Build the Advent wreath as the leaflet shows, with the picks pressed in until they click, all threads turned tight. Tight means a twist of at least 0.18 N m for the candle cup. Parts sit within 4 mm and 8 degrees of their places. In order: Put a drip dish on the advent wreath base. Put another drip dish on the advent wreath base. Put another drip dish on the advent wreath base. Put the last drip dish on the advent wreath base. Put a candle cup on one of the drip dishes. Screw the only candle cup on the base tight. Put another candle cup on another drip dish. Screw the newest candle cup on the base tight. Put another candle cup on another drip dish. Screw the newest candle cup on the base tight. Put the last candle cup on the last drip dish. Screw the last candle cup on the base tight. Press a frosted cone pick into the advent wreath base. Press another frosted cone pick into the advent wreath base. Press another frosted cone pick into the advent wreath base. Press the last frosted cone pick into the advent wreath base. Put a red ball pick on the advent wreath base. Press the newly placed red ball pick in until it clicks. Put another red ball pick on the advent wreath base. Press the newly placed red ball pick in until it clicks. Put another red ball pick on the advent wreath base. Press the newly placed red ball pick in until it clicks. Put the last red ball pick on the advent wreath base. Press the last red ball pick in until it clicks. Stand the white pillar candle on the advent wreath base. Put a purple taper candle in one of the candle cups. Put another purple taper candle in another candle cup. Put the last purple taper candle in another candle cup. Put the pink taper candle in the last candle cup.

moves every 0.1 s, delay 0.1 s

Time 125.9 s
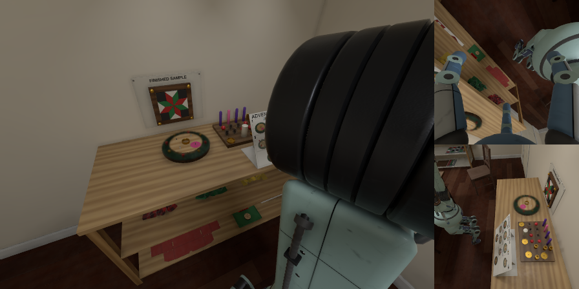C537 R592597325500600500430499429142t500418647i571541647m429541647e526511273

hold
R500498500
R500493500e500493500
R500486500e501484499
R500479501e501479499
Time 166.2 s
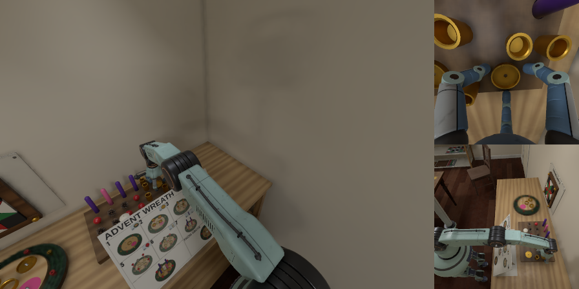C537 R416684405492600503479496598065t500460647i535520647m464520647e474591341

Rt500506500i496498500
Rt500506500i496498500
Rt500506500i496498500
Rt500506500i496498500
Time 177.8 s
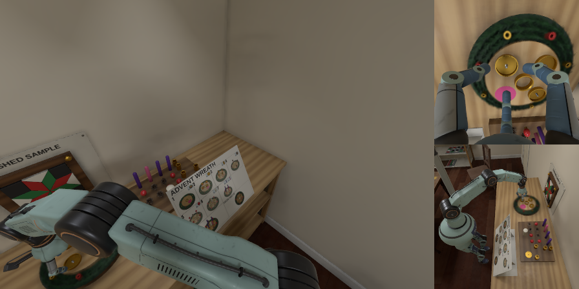C537 R367668310492600502469495595065t500460646i535520647m465520646e450570292

R539479541
R542487544500501499500
R543495543500501498500
R542498543
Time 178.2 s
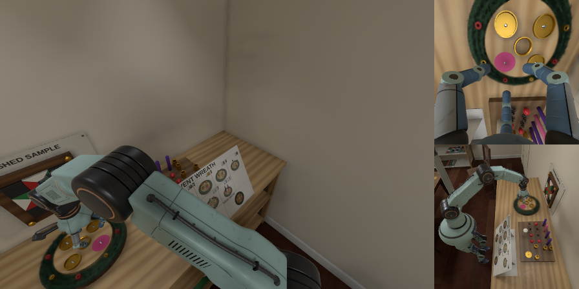C537 R383658327492600502470495595065t500460646i535520647m465520647e460554300

R542500545500500498500
R543500545
R544500545500501498500
R543500544
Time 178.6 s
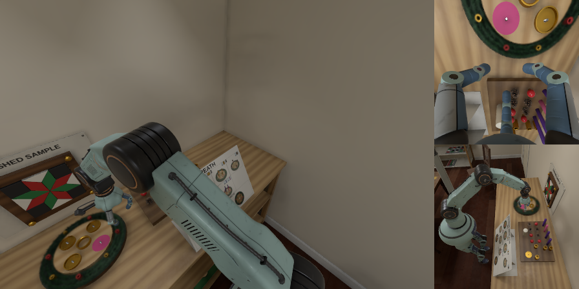C537 R402658346494600502470496595065t500460646i535520647m465520647e470548309

R543500545500500498500
R542500544500500498500
R543500544500501498500
R543500544500501498500
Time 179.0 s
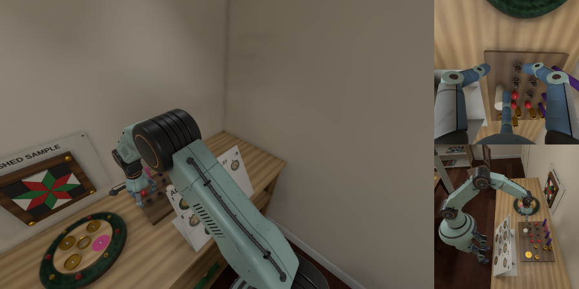C537 R420658366495600501471498596065t500460646i535520647m465520647e478546319

R543500545500500498500
R543500545500500498500
R543500544
R543500545
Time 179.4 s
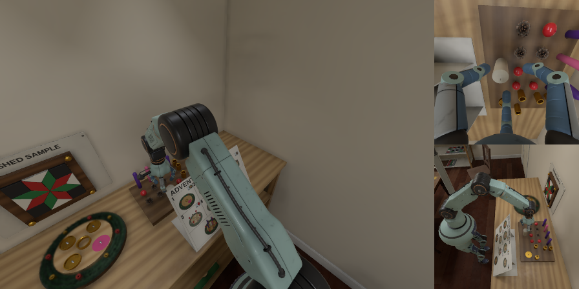C537 R441658387498600500471499596065t500460646i535520647m465520647e489548330

R544502545500501499500
R543505544500501498500
R542511543
R540518541
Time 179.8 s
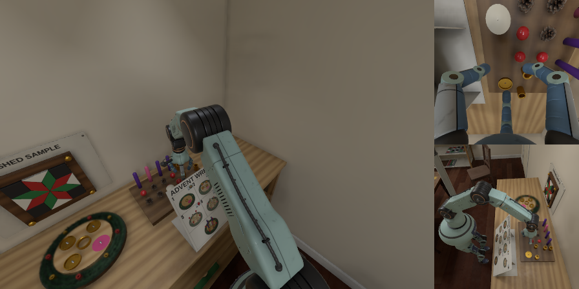C537 R460659407499600500472500596065t500460646i535520647m465520647e496555341

R533527534
R523535524
R512534513
R504526505
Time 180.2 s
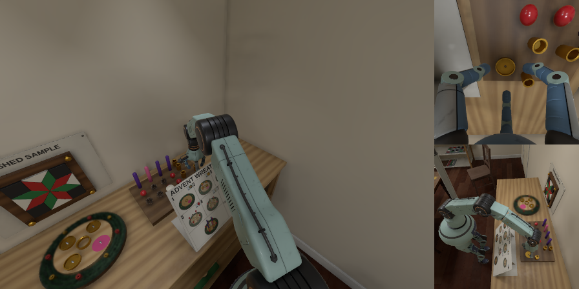C537 R472670419499600499472500596065t500460646i535520647m465520647e500564349

R500516500
R499506499
hold
hold
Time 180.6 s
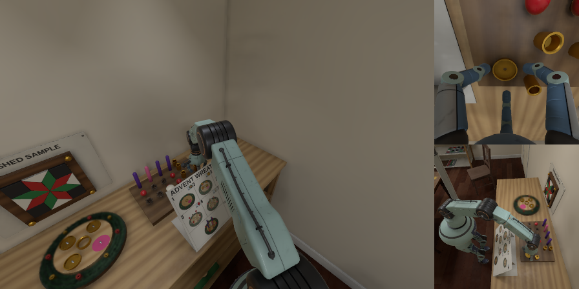C537 R473677420499600500472500596065t500460646i535520647m465520647e500569351

R500508500
R501515500
R501517500
R500513500
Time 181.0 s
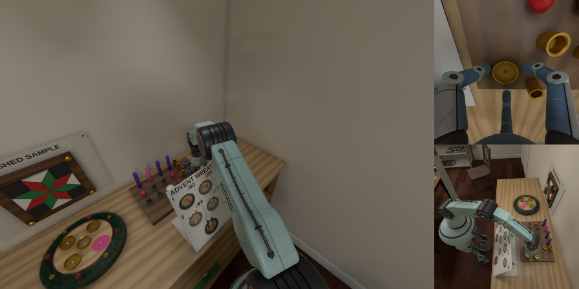C537 R473681420500600500472500596065t500460646i535520647m465520647e500571352

R500508499
hold
R500500500
hold
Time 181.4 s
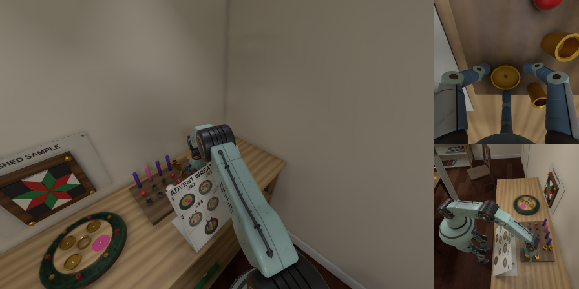C537 R473684420499600500472500596065t500460646i535520647m465520647e500573352

Rt500505500i495498500m504498500
hold
Rt500505500i495497500m504498500
Rt500505500i495497500m504498500
Rt500505500i495497500m504498500
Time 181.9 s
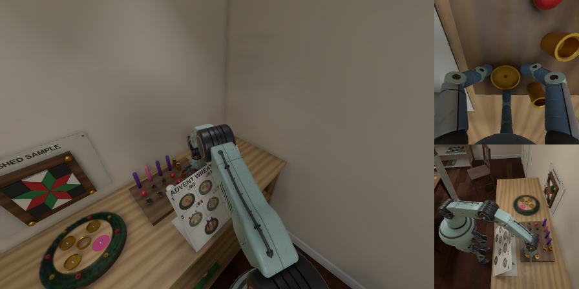C537 R473684420499600500472500596056t500464646i531518647m468518647e500573352

Rt500505500i495497500m504498500
Rt500499500i498499500m500499500
Rt500504499i494496498m506496499
Rt500509497i488493495m512493496
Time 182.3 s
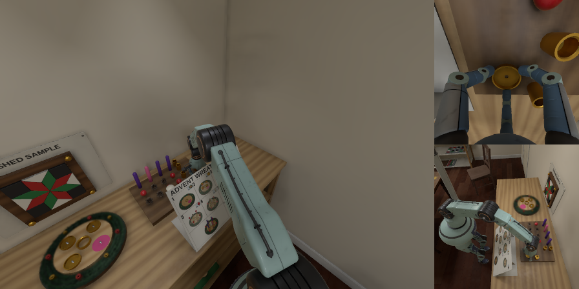C537 R473684420499600500472500596050t500467647i528516647m471517647e500573352

Rt500514496i484491493m516491494
R500498500
R500490500t500512496
R499478499
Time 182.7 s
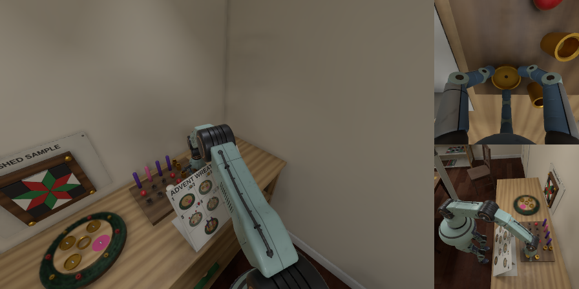C537 R473684420499600500472500596047t500468646i526515646m472516646e500573352

R494464493500499500500m515492494
R488455486500497500500
R477455477500492499500
R468463468500487499500
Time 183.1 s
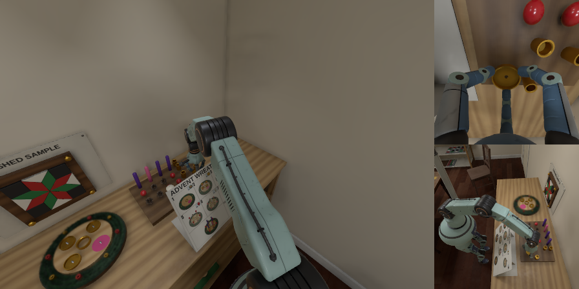C537 R471670417499600501470499595047t500468646i526515646m472516646e500562347

R460474460499483500500
R457484457499482500500
R456492456500481500500
R455497455500481500500
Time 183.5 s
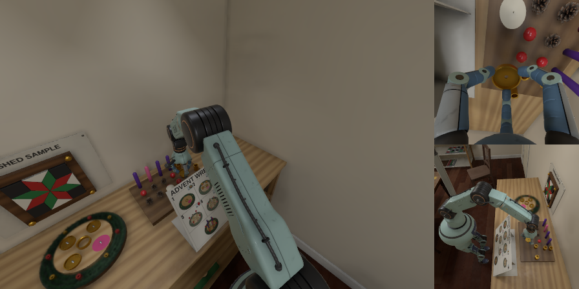C537 R455658401500600501449499586047t500468646i526515646m472516646e493551336

R455499454499481500500i486490494
R455500454499481500500
R454500455500481500500
R455500456500482500500
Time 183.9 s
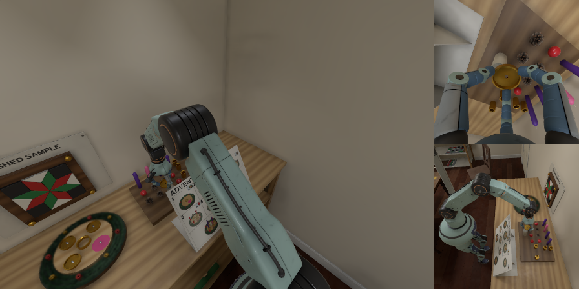C537 R435657381500600501426500568047t500468646i526515646m472516646e484547326

R456500456499482500500
R456500455499481500500
R455500455500481501500
R455500455500482501500
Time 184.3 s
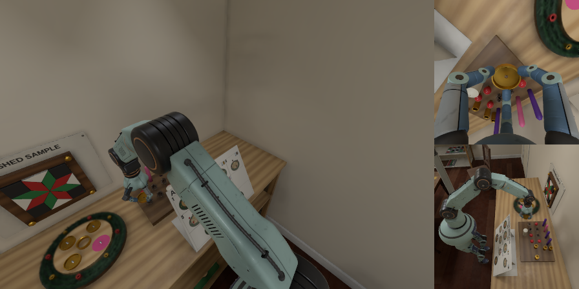C537 R413657359500600501409500541047t500468646i527515646m472516646e472548314

R455502454499481500500
R456505456499481500500
R456511456500482500500
R458517458500485501500
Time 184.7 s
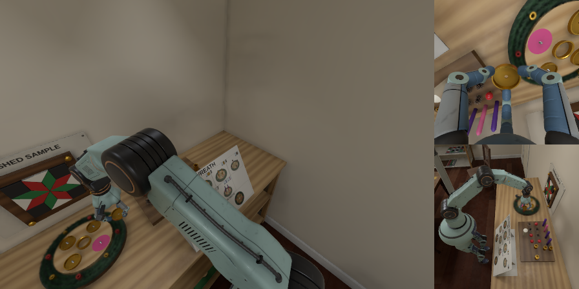C537 R394659339500600500401500514047t500468646i527515646m472516646e462556305

R467527467500490501500
R478534479500495501500
R489532489
R497524497
